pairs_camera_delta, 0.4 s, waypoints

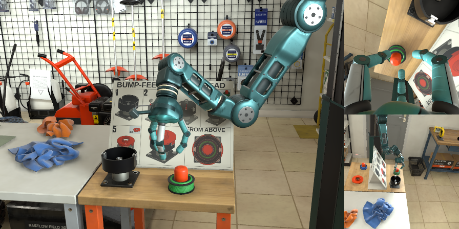R -16 102 1070, 1 95 31, 27 -30 92, 56, tips 0 -36 152, 32 18 152, -32 18 153. Base. Camera 1385, -2 -95 -30

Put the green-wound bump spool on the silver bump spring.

position x=+41 y=+21 z=-5 rotation rx=-0.7 ry=+1.8 rz=+0.4 grip=+1 thumb thumb_x=+0 thumb_y=+1 thumb_z=+0 index index_x=+0 index_y=+0 index_z=+0 middle middle_x=+1 middle_y=+0 middle_z=+0 | base forward=+0 left=+0 turn_left=+0.0
